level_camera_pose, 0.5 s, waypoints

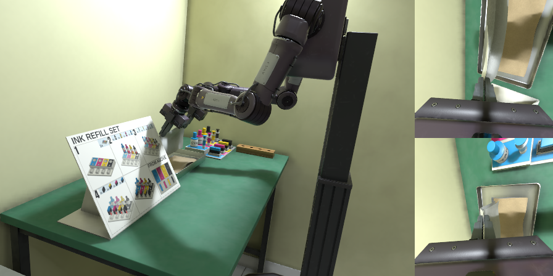R -83 321 1479, -47 86 18, 80 51 -32, 2. L -161 321 1282, -47 86 18, 80 51 -32, 2. Base. Camera 499, 2 25 97, 100 -9 0
R479580620453586518580551468002 L460580570453586518580551468002 B500500500

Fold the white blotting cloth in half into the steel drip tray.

R467583625451585519579553469000 L448583575451585519579553468001
